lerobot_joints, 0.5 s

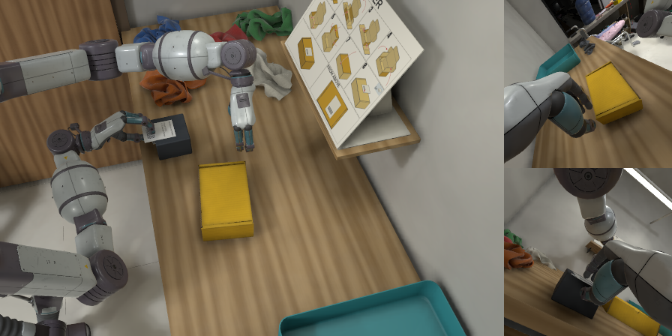R joints 61 -5 -92 101 -59 -99 78, 524 324 78, 82 1 -57, 57 1 82, 24, tips 22 36 153, 30 79 155, 6 81 154. L joints 90 36 -53 79 96 -85 -59, 795 148 149, 0 -1 -100, 6 100 -1, 25, tips 21 -35 153, 30 -82 155, 6 -81 154. Torso joints 441. Base. Camera 571 -813 1239, 16 61 -78, 96 -26 0
{"right_j1.pos": 61.0, "right_j2.pos": -4.9, "right_j3.pos": -91.9, "right_j4.pos": 100.6, "right_j5.pos": -59.2, "right_j6.pos": -99.0, "right_j7.pos": 77.8, "right_grip.pos": 20, "right_thumb_x.pos": 21.8, "right_thumb_y.pos": 35.8, "right_thumb_z.pos": 153.3, "right_index_x.pos": 29.7, "right_index_y.pos": 79.2, "right_index_z.pos": 154.6, "right_middle_x.pos": 5.6, "right_middle_y.pos": 81.0, "right_middle_z.pos": 154.1, "left_j1.pos": 89.6, "left_j2.pos": 35.7, "left_j3.pos": -52.6, "left_j4.pos": 78.7, "left_j5.pos": 96.0, "left_j6.pos": -84.9, "left_j7.pos": -58.6, "left_grip.pos": 21, "left_thumb_x.pos": 21.1, "left_thumb_y.pos": -35.3, "left_thumb_z.pos": 153.3, "left_index_x.pos": 29.8, "left_index_y.pos": -81.5, "left_index_z.pos": 154.8, "left_middle_x.pos": 5.8, "left_middle_y.pos": -80.7, "left_middle_z.pos": 154.2, "t1.pos": 441.0, "forward.pos": 0.0, "left.pos": 0.0, "turn_left.pos": 0.0}

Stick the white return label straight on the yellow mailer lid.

{"right_j1.pos": 61.0, "right_j2.pos": -4.8, "right_j3.pos": -91.9, "right_j4.pos": 100.8, "right_j5.pos": -59.2, "right_j6.pos": -99.1, "right_j7.pos": 77.7, "right_grip.pos": 7, "right_thumb_x.pos": 21.3, "right_thumb_y.pos": 43.4, "right_thumb_z.pos": 153.3, "right_index_x.pos": 29.7, "right_index_y.pos": 70.0, "right_index_z.pos": 154.6, "right_middle_x.pos": 5.6, "right_middle_y.pos": 73.1, "right_middle_z.pos": 154.2, "left_j1.pos": 89.6, "left_j2.pos": 35.7, "left_j3.pos": -52.6, "left_j4.pos": 78.7, "left_j5.pos": 96.0, "left_j6.pos": -84.9, "left_j7.pos": -58.6, "left_grip.pos": 21, "left_thumb_x.pos": 21.1, "left_thumb_y.pos": -35.0, "left_thumb_z.pos": 153.3, "left_index_x.pos": 29.8, "left_index_y.pos": -81.3, "left_index_z.pos": 154.1, "left_middle_x.pos": 5.8, "left_middle_y.pos": -80.9, "left_middle_z.pos": 154.3, "t1.pos": 441.0, "forward.pos": -0.1, "left.pos": 0.0, "turn_left.pos": 0.0}
